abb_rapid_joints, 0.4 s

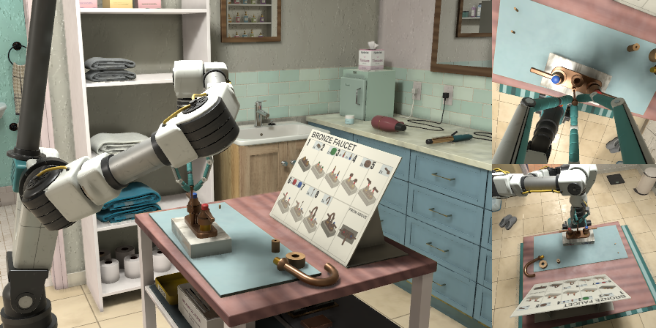R joints 134 38 -93 107 -61 99 -6, 424 -76 166, 0 -1 -100, -23 -97 1, 8, tips 0 -9 198, 10 6 198, -9 5 199. Torso joints 190. Base. Camera -34 -1403 581, 41 88 -25, 91 -42 -1
MoveAbsJ [134.0,37.5,-93.4,106.9,-60.7,99.1,-5.8], vmax, fine, tool0;
g_MoveTo 7.8;
Set_thumb [0.0,-8.8,198.2];
Set_index [10.2,5.8,198.4];
Set_middle [-8.9,5.3,198.6];
Set_torso [190.1];
Set_base [0.0,0.0,0.0];

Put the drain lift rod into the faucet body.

MoveAbsJ [133.1,37.8,-93.7,107.9,-61.6,98.2,-5.3], vmax, fine, tool0;
g_MoveTo 0.0;
Set_thumb [0.0,-1.4,195.9];
Set_index [-1.9,-0.9,193.9];
Set_middle [3.0,-1.2,194.0];
